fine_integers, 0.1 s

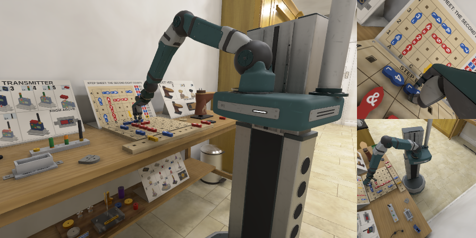R 222 -643 16, 0 -3 -100, 23 -97 2, 5, tips 15 33 124, 15 61 125, 6 45 62. Base. Camera 585 384 250, -52 -82 -21, -84 54 1
22225,-64297,1595,30941,3685,-100,499,1466,3278,12425,1548,6100,12492,645,4454,6248,0,0,0

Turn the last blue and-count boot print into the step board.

22226,-64306,1781,30943,3672,-96,469,1416,3175,12426,1548,6156,12494,643,4457,6239,-2,0,0
